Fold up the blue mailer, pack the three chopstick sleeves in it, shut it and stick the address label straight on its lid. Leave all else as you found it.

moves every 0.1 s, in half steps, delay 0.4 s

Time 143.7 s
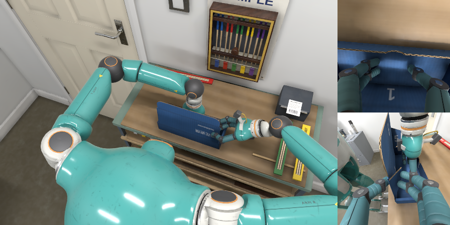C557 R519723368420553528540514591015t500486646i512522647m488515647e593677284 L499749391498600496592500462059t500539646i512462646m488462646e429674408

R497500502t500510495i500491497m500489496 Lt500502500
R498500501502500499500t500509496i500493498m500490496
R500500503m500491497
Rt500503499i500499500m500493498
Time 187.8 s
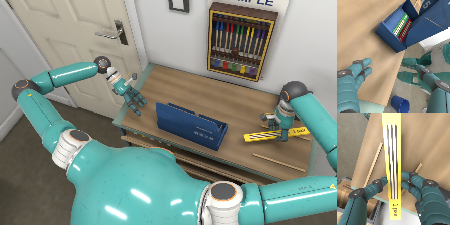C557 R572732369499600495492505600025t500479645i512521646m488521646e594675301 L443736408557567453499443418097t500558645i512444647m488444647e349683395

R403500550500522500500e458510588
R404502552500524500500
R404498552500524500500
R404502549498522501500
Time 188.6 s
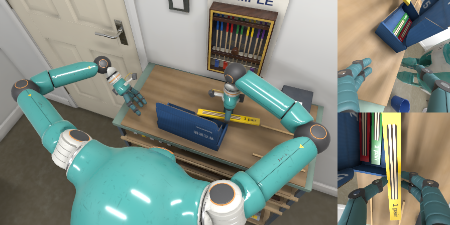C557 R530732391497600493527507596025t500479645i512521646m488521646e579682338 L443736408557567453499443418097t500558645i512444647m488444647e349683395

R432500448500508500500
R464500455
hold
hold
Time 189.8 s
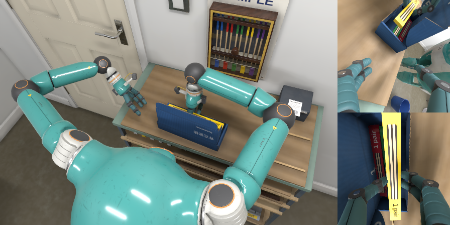C557 R499732392496600493545508589025t500479645i512521646m488521646e563683355 L443736408557567453499443418097t500558645i512444647m488444647e348683395

R496528491497500502500
R496514495
hold
hold
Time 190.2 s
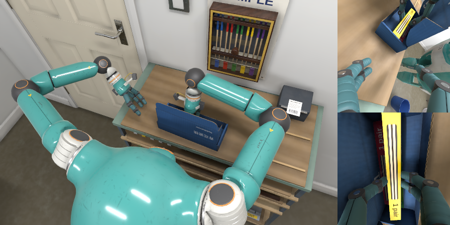C557 R495742388490597480544523587025t500479645i512521646m488521646e561690355 L443736408557567453499443418097t500558645i512444647m488444647e348683395

hold
Rt500506498i500495498m500495498
Rt500501500i500499500m500499500
Rt500499500i500502500m500501500
Rt500498500i500503500m500503500
Rt500497500i500504500m500504500
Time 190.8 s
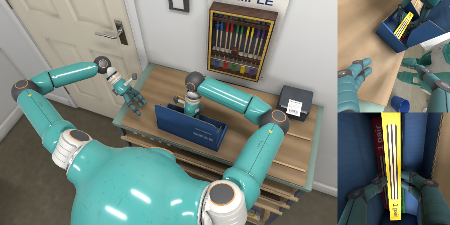C557 R495744387489597479544524587025t500479645i512521646m488521646e561693355 L443736408557567453499443418097t500558645i512444647m488444647e348683395

hold
Rt500497500i500504500m500501500
Rt500498499
Rt500498499i500504500
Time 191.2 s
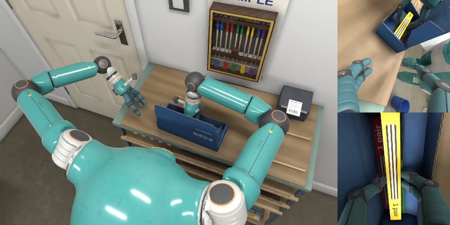C557 R495744387489597479544523587028t500477646i512522647m488523647e561693355 L443736408557567453499443418097t500558645i512444647m488444647e348683395

hold
Rt500498500
hold
Ri500503500
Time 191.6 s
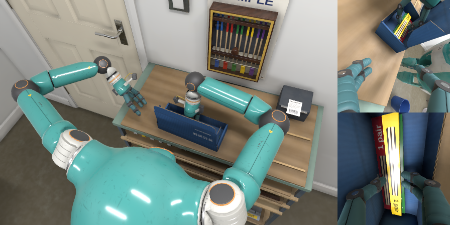C557 R495744387489597479544523587032t500475646i512524646m488525647e561693355 L443736408557567453499443418097t500558645i512444647m488444647e348683395

hold
Ri500503500
R499500498497500502500t500507501i500493501m500492500
R498500497491500504500t500510501i500489501m500488500
R496502495486500505500t500511500i500488500m500488500
R496502495486500508500t500502499i500497499m500498499
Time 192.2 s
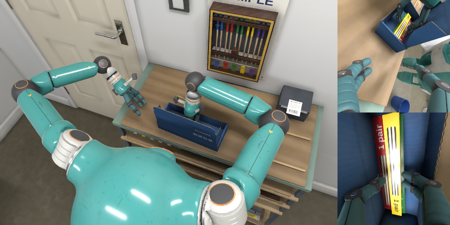C557 R495744387489597479544524587034t500474645i512525646m488525647e561693355 L443736408557567453499443418097t500558645i512444647m488444647e348683395

R498502494486500508500t500508497i500494498m500494498
R498500494486500508500t500512496i500491497m500491497
R498502494485500506500t500513496i500490497m500490497
R496502495485500506500t500508497
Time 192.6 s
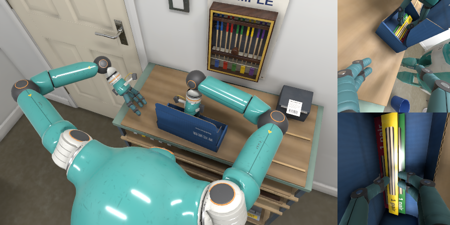C557 R494745386486595472543531585014t500484645i512516647m488514647e561694355 L443736408557567453499443418097t500558645i512444647m488444647e348683395

R498502497489500506500t500505498i500495498m500495498
R499500498i500496499m500496499
Rt500501500i500499500m500498500
Rt500492504i500505503m500505503
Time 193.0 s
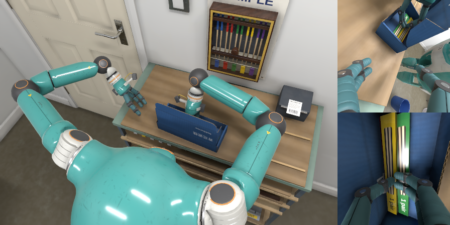C557 R493745385481590462541543581000t500495641i512508644m488507644e560696356 L443736408557567453499443418097t500558645i512444647m488444647e348683395

Rt500492504
R504484509512500493500t500484504i500515503m500515503
R513454525534500482500t500480502i500524502m500526502
R528432534548496477500t500475501i500528501m500527501
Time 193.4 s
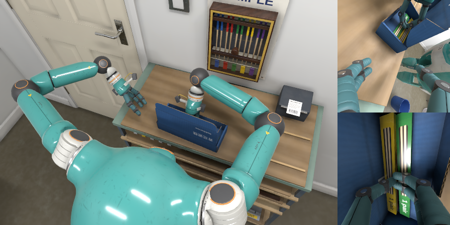C557 R493745384479589459540546579000t500496642i512506644m488505644e559697356 L443736408557567453499443418097t500558645i512444647m488444647e348683395

R547434533547492480500t500473500i500527500m500527500
R570454528536486488500t500479499i500521499m500520499
R590480520523478498500t500487499e557476450
R602496517516474501500i500506500
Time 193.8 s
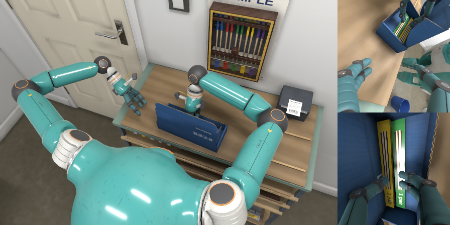C557 R495738388487596474543529585029t500477646i512523647m488523647e560692356 L443736408557567453499443418097t500558645i512444647m488444647e348683395

R605500514512474503500
R605502514512474503500m500501500
R605502514514472502500
R604502510515466504500
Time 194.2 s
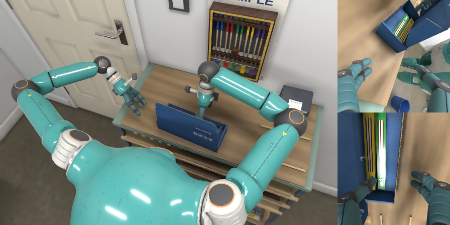C557 R512730395495600498533504594076t500453645i512547646m488546646e570683349 L443736408557567453499443418097t500558645i512444647m488444647e348683395

R602502504519460506500
R583502491524452505500
R548504474526446505500
R517504462529442506500
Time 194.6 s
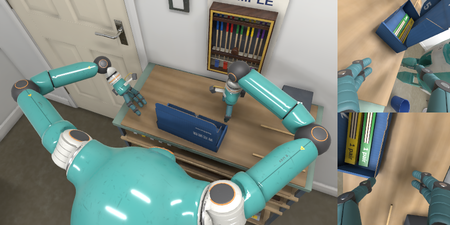C557 R535730398492599507512494599079t500452645i512548647m488547646e582683335 L443736408557567453499443418097t500558645i512444647m488444647e348683395

R502506456529440506500e526496414
R495506454528440507500
R494506455529440509500
R494506455529440509500
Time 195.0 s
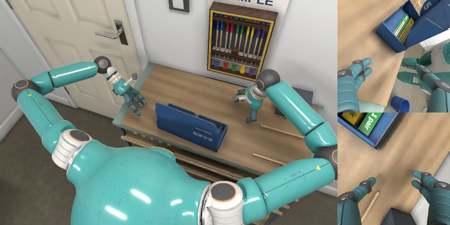C557 R550731395482596520477476594079t500452645i512548647m488547646e590684318 L443736408557567453499443418097t500558645i512444647m488444647e348683395

R497506455529440509500
R497506455529440509500
R495506456529440506500
R495506456529440506500
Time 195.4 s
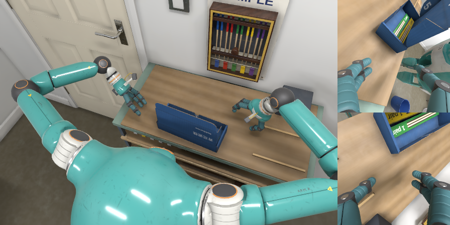C557 R549732385466589530441455567079t500452645i512548647m488547646e595683300 L443736408557567453499443418097t500558645i512444647m488444647e348683395

R495506456529440509500
R496506458529440509500
R495506456530438507500e498510481
R493508458530440507500
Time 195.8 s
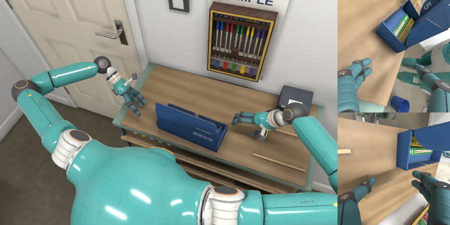C557 R547733375448580529423441525079t500452645i512548647m488547646e595682287 L443736408557567453499443418097t500558645i512444647m488444647e348683395

R495506459529440506500
R495508459529440506500
R493504458529440506500
R495504466522454506500
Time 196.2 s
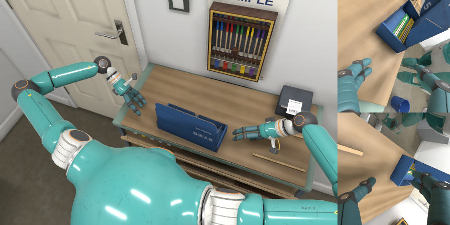C557 R546734367434572521425437482079t500452645i512548647m488547646e595684281 L443736408557567453499443418097t500558645i512444647m488444647e348683395

R498502484510478503500
R500500497503494500500
hold
hold
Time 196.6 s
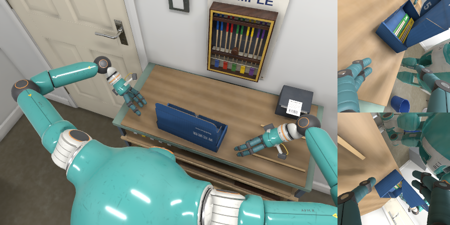C557 R545735356425566503449444435079t500452645i512548647m488547646e595690280 L443736408557567453499443418097t500558645i512444647m488444647e349683395

hold
R500504500 L500504500
R500506500498500501500e498496504 Le503500500
Re494492502 Le505496496
R500498500e490492500 Le506490495
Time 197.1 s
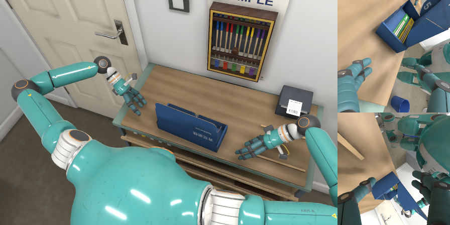C557 R544735355424565500453445431079t500452645i512548647m488547646e594691280 L443736408557567453499443418097t500558645i512444647m488444647e349683395

Re490496500 L500502500e506492495
R499502498499500498500e493498500 L500502500e506494495
hold
hold
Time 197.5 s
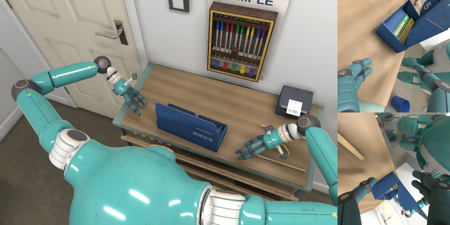C557 R544735355424564500453445431079t500452645i512548647m488547646e594690281 L443736408557567453499443418097t500558645i512444647m488444647e349682394

R500502500
hold
hold
hold
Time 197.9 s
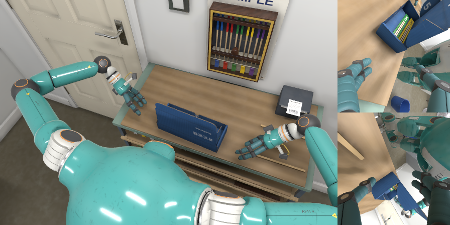C557 R544735355424565500453445431079t500452645i512548647m488547646e592690281 L443736408557567453499443418097t500558645i512444647m488444647e350680393

R501500502 L501500502 B499500500
R503500508 L502500506 B497500500
R504500512 L506498511 B494500500
R506498515 L506498515 B491500500
R509498518 L509500518 B489500500
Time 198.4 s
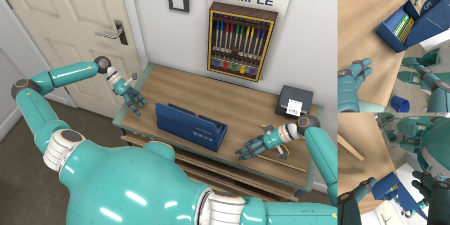C557 R544735355424565500453445431079t500452645i512548647m488547646e592690281 L443736408557567453499443418097t500558645i512444647m488444647e350681393

R510500520 L508500521 B487500500
R511500524 L511500524 B486500500
R511500524 L512498526 B486500500
R511500524 L511498524 B486500500
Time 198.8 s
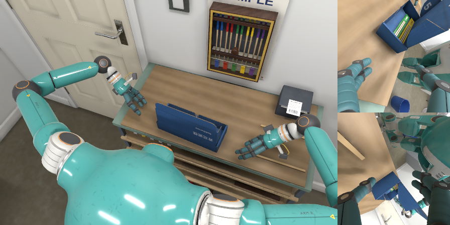C557 R545735355424565500453445431079t500452645i512548647m488547646e591691281 L443736408557567453499443418097t500558645i512444647m488444647e351682392

R511500524 L509500523 B487500500
R508500521 L508500521 B488500500
R508500517 L508500517 B491500500
R504500512 L506500511 B493500500
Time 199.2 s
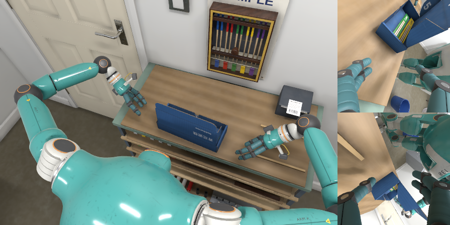C557 R544735355424565500453445431079t500452645i512548647m488547646e588693280 L443736408557567453499443418097t500558645i512444647m488444647e352684390

R503500508 L503500508
hold
hold
L501500502
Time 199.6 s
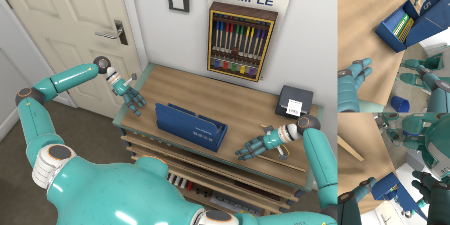C557 R544735355424565500453445431079t500452645i512548647m488547646e586695280 L443736408557567453499443418097t500558645i512444647m488444647e353685387

hold
hold
R464502512502504496500 L539502486506506501500
R428504524502510493500 L577504473508510501500
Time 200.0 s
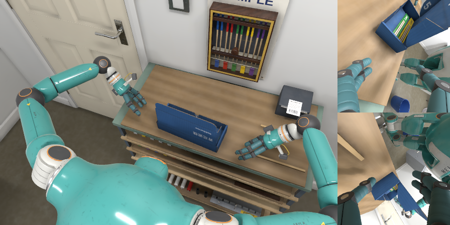C557 R544735355424565500453445431079t500452645i512548647m488547646e585695280 L443736408557567453499443418097t500558645i512444647m488444647e354685387

R424506529502516496500 L582508466505502504500
R435506530499518498500 L569508469501490504500
R447506527497516500500 L554508472500488503500
R458506524498514501500e496504515 L542506479501490502500
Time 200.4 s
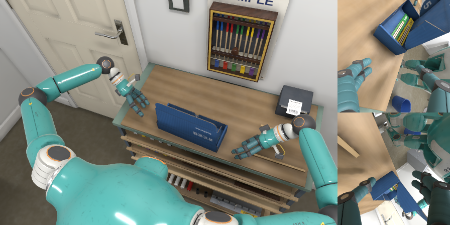C557 R539736357425567502450446432079t500452645i512548647m488547646e585696280 L449736406555569453497445417097t500558645i512444647m488444647e356686388

R467506519498510501500 L532506483498492501500
R474504515499508498500 L528504487498492501500
R486502508 L517502492
R491500504
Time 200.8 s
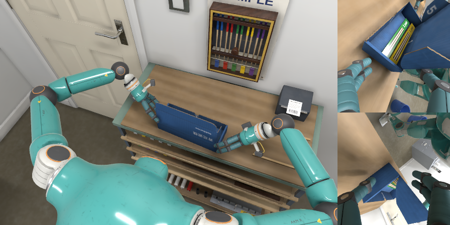C557 R526737363427568510442446439079t500452645i512548647m488547646e584699283 L463738400556571456503446416097t500558645i512444647m488444647e363689392

Li500507502
Li500509502
Li500510502
Li500511502
